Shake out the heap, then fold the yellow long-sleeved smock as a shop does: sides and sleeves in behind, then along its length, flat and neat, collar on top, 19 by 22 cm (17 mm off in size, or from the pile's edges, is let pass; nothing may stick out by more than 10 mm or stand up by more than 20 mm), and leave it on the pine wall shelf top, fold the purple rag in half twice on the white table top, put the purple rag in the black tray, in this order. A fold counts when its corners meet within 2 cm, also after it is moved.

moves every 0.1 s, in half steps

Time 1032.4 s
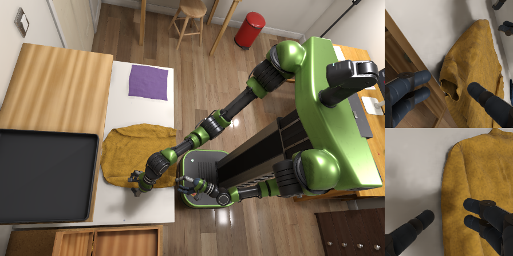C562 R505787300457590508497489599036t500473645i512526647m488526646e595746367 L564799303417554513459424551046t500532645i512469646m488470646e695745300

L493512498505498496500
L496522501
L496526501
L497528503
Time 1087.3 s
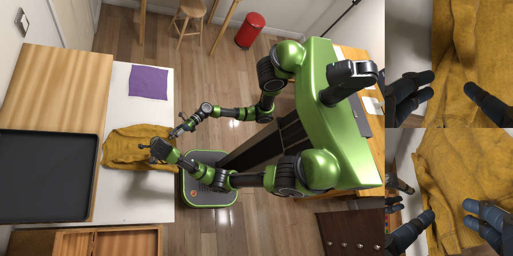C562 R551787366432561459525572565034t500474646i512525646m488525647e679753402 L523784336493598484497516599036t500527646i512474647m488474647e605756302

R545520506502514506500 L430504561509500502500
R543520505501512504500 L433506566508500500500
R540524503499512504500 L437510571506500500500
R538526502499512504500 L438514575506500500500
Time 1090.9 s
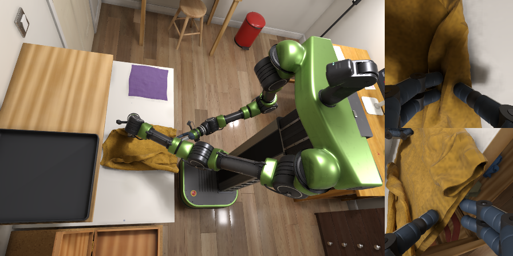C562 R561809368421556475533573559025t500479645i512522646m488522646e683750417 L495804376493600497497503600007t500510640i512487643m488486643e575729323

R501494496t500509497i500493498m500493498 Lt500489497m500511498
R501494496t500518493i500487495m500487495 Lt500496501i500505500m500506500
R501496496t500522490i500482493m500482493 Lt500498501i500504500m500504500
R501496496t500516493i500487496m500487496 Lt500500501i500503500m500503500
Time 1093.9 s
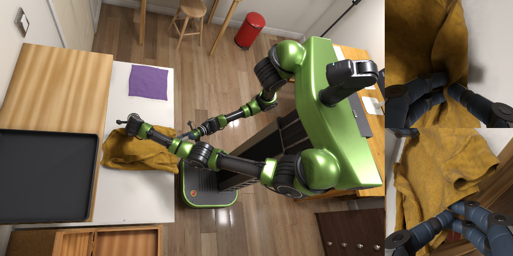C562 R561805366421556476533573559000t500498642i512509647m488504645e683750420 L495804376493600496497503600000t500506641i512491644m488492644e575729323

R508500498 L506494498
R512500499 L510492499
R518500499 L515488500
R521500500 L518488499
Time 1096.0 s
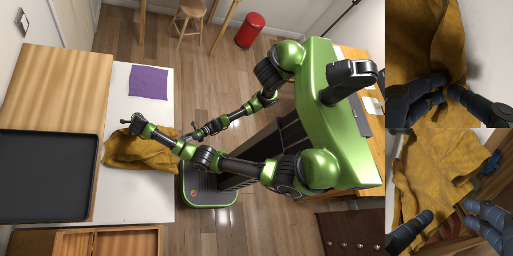C562 R566805366421556476533573559039t500471646i512528647m488527647e684747425 L500802376493600497497503600000t500506641i512492644m488493644e581735321

hold
hold
R503500497
hold
R504502499
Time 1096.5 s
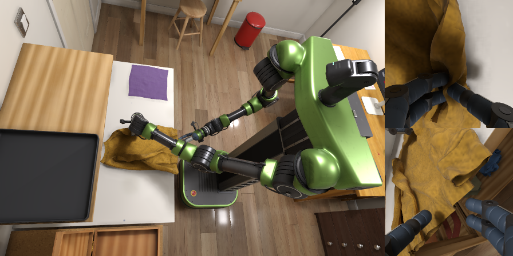C562 R566806366421556476533573559042t500470646i512529647m488529647e684747425 L500802376493600497497503600000t500506641i512492644m488493644e581735321

R504502499
hold
hold
R504500499
R504500501
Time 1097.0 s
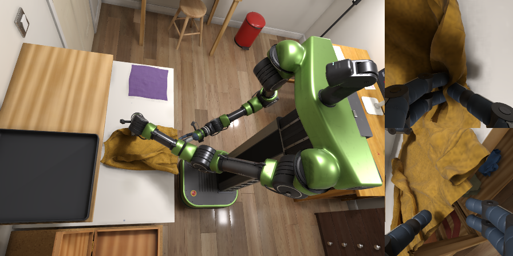C562 R566806366421556475533573559042t500470646i512529647m488529647e684747425 L500802376493600497497503600000t500506641i512492644m488493644e581735321

R505500503500502500500
R505498511
R505496519500504500500
R505494526498506501500
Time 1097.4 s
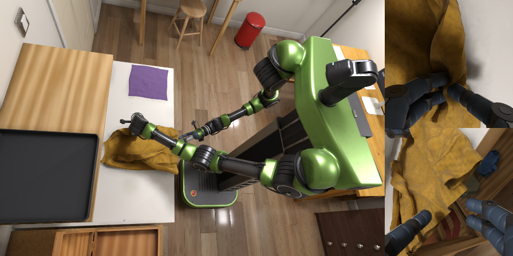C562 R567806369421556477534573559042t500470646i512529647m488529647e686747424 L500802376493600496497503600000t500506641i512492644m488493644e581735321

R504494528498506501500
R500492529498506501500
R496494530500506500500
R492494531500506500500
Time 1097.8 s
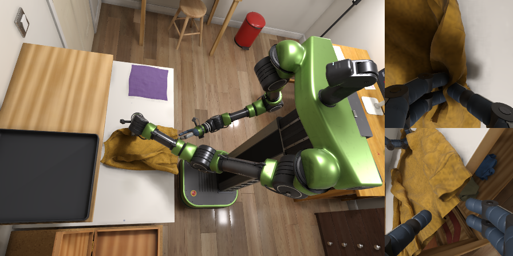C562 R566805374420556479536574557042t500470646i512529647m488529647e690746418 L500802376493600496497503600000t500506641i512492644m488493644e581735321

R490496530500506500500
R489498526
R489498520499504498500
R493498512
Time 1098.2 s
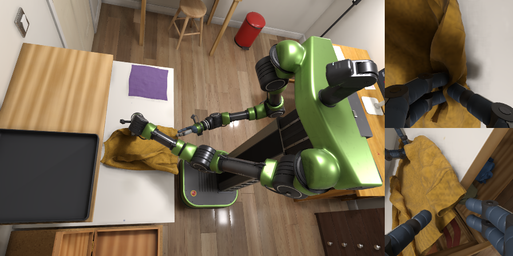C562 R564805378419556481538574556042t500470646i512529647m488529647e692746408 L500802376493600497497503600000t500506641i512492644m488493644e581735321

hold
hold
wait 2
R499500498t500503499i500498499m500498499
R499500496t500507498i500494499m500495499
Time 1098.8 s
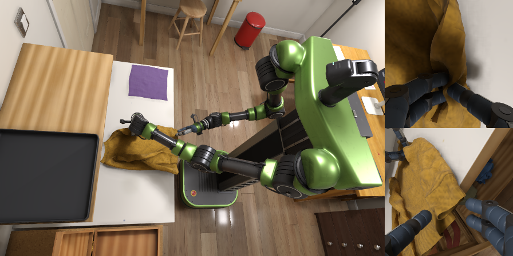C562 R564804379420556481539574555041t500470646i512529647m488528646e692746407 L500802376493600497497503600000t500506641i512492644m488493644e581735321

R496502493t500504499i500497499m500497499
R495502491t500510497i500492498m500492498
R493504490t500499501i500500501m500500501
R493504490t500507498i500494499m500494499
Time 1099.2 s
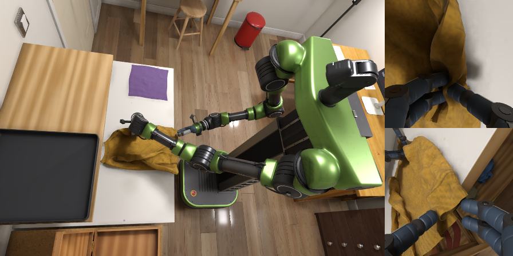C562 R563805378420556481539574555027t500478643i512523645m488523645e690747409 L500802376493600497497503600000t500506641i512492644m488493644e581735321

R492504488t500516495i500486497m500487497
R493504490t500527488i500477492m500478492
R495504491t500523490i500480493m500480493
R496502493t500512496i500488497m500488497
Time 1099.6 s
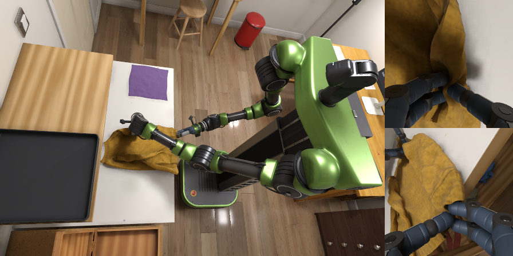C562 R561806376420556481539574555000t500498636i512508641m488506640e688748411 L500802376493600497497503600000t500506641i512492644m488493644e581735321

Rt500501502i500495500m500498501
Rt500497504i500498501m500502503
R501498498t500496504i500500501m500503503
Rt500495504m500503502
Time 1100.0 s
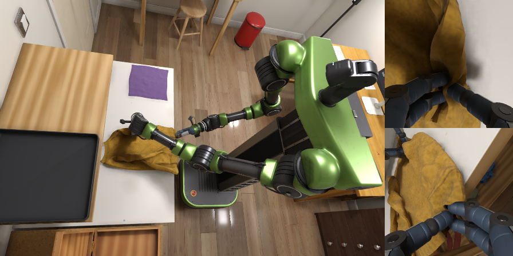C562 R561806376420556481539574555000t500495640i512507644m488507643e688748412 L500802376493600497497503600000t500506641i512492644m488493644e581735321

Rt500494503i500503501m500504502
Rt500491503i500507502m500507502
Rt500489503i500509503m500509502
Ri500508502
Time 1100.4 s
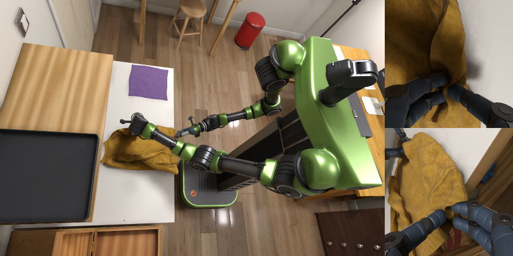C562 R561806376420556481539574555009t500486644i512513646m488513646e688748412 L500802376493600497497503600000t500506641i512492644m488493644e581735321

hold
Rt500500501i500501500m500500501
Rt500503499i500497499m500498499
Rt500507497i500494498m500495498
Rt500510496i500491497m500492497
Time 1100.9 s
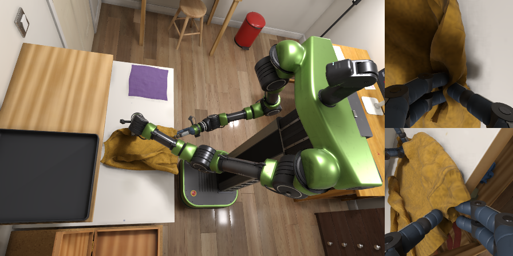C562 R561806376420556481539574555012t500485645i512514646m488515646e688748412 L500802376493600497497503600000t500506641i512492644m488493644e581735321

Rt500509497i500492498m500493498
Rt500512495i500490497m500490497
Rt500513494i500489496m500489496
Ri500490496m500490496
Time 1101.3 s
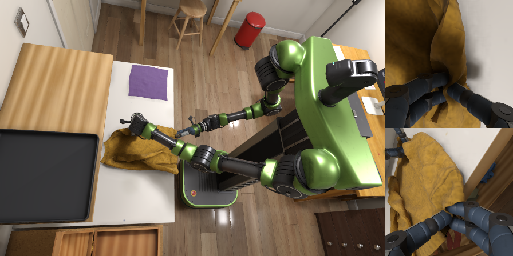C562 R561806376420556481539574555000t500495641i512506643m488506643e688748412 L500802376493600497497503600000t500506641i512492644m488493644e581735321

Rt500512494i500489496m500490496
Rt500513494m500489496
Rt500516491i500486493m500487494
Rt500518489i500484492m500485493
Rt500519489m500484492
Ri500484492
hold
Ri500484492
Rm500484492
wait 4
R501498498502498501500 L501498498502500501500
R501496498507496502500 L503496497
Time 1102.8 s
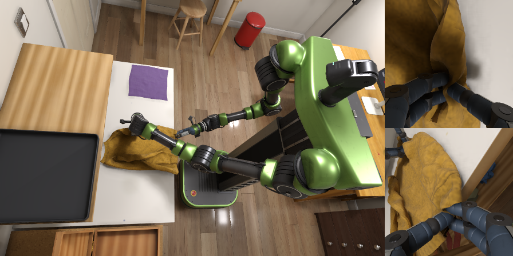C562 R561806376420556481538573556000t500497641i512504644m488505644e688748412 L500802376493600497497503600000t500506641i512492644m488493644e581735321

R503492497514490505500 L503492495504500501500
R503488497521486507500 L502488493507500502500
R503486495527482509500 L502484491511500501500
R505486495534480509500 L504484491513500503500
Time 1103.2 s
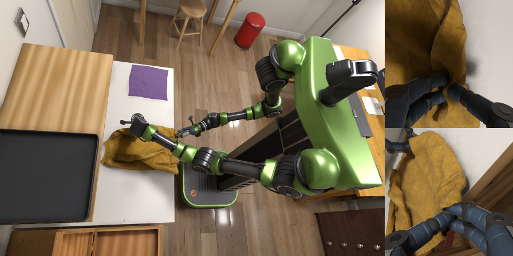C562 R561804375419555481530567567000t500497641i512504644m488505644e689748409 L500800375492600501497499600000t500506641i512492644m488493644e582737319

R505486495536478509500 L503484489513498503500
R504486493538476508500 L503484487513498503500
R504488493538476508500i500484492 L501484487513500503500
R504488493536476509500 L503486487513500503500
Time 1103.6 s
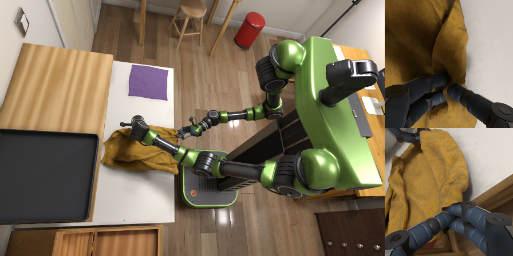C562 R561802374418555482517553583000t500497641i512504644m488505644e690747406 L500798374491599509496491600000t500506641i512492644m488493644e585740316

R505490495536476509500 L502488485513500503500
R502490493536476509500 L504490484511500503500
R502492493538476508500 L504492484511500503500
R502492491538476508500t500518489 L502490483511500503500
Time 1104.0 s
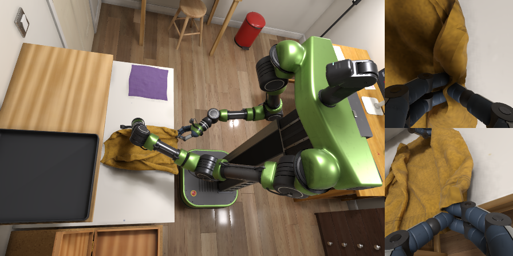C562 R562801373418554483503535594000t500497641i512503644m488505644e690748404 L500796371489598515496484599000t500506641i512492644m488493644e587743313

R502492491538476508500 L503492481513498501500
R503492489536474509500 L503492481513498501500
R503490489536474509500 L503492481513500503500
R503492489536476509500t500518489 L502492479511500503500
